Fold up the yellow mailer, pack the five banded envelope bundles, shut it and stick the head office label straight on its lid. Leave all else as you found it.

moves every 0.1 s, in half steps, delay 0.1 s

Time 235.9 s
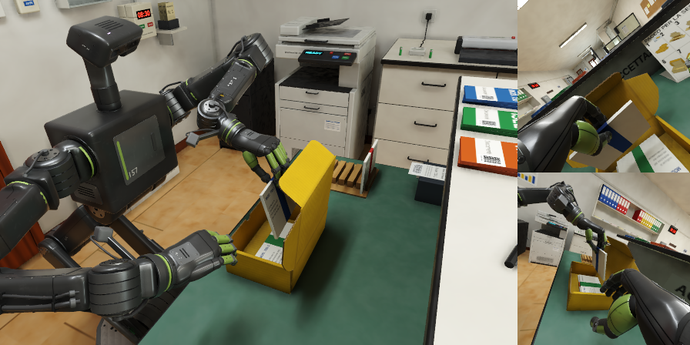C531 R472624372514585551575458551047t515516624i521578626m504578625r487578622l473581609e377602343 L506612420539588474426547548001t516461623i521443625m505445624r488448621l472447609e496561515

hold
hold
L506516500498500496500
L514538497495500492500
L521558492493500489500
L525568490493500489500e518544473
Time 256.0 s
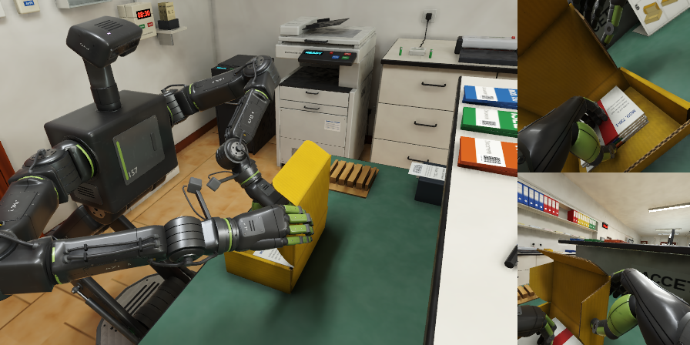C531 R512617387550566556584448486048t515517624i521580625m504580625r487582622l472583609e396596345 L503651422507600495417508555043t515483624i521424626m504424625r487424622l472422609e501575506

Rt501506499i500494499m500494500r500492500l500493500 Li499500499
Rt501502500i500496500r500493500l500493500 L502506504m500494502
Rt501500500r500494500l500494500 L504490502
Rt500499500r500496500l500496500 L508468503500498500500t500498500m500499501r500502500l500502500
Rm500499500r500497500l500497500 L506442504498498496500t501492499i501504500m500505498
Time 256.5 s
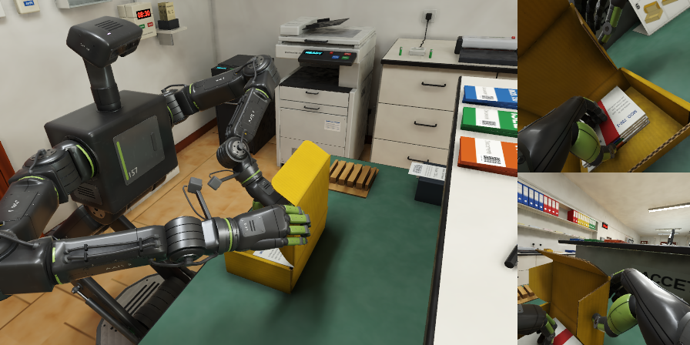C531 R513617387550566556584448486039t515521624i521576625m504574625r487572622l472574609e396596345 L504649422506600496417507555046t515483624i520424625m504420627r487424622l472422609e501574507

L501432508495498492500t501485497i500508499m500509497r500504500l500504500e488462519
Rt500499501 L495440514493498489500t500497500i500504500m500506499e488464519
L496448522491500489500t500497500m500502500r500505500l500505500e492472529
L499448536487508489500t499506502i500498501r500501500l500502500
L504450550485516491500t500501500i500500501m500501500r500501500
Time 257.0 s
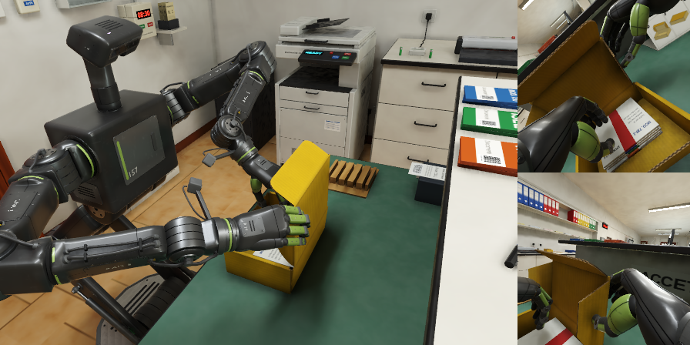C531 R512618387550566556584448486039t514520624i521576626m504573625r487569622l472572609e395596345 L505633425515598489418518554030t515474624i521429625m504428625r487429622l472427609e498566513

L509462563486524495500t500502500i500500501m500501500
L515478569488530499500t500501500i500502500m500502500
Rt501500500 L515488569488534503500i500501500l500499500e488534633
L515492567488534505500t500503500i500498499m500498500r500498500l500497500
L517492567488534503500t500503500i500497500m500497500r500497500l500497500
